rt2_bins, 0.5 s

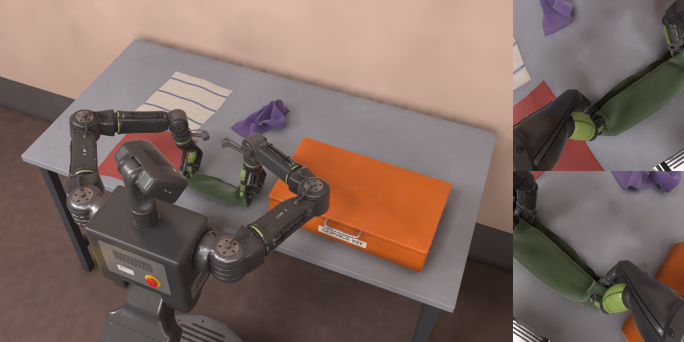R 452 -56 30, -58 4 -81, 81 11 -58, 0, tips 16 38 125, 21 53 126, 2 47 125, -12 47 121, -27 85 110. L 455 150 30, -58 -6 -81, -81 11 57, 0, tips 23 -47 121, 16 -61 125, 4 -45 124, -12 -47 122, -28 -49 109. Base. Camera -691 -660 1562, 61 29 -74, 41 -91 -2

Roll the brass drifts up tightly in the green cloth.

0 128 124 131 129 123 128 154 124 81 144 131 167 138 127 155 133 127 152 130 128 122 127 128 131 131 127 125 128 151 123 173 143 130 99 135 127 97 133 127 109 128 128 110 128 128 128 128
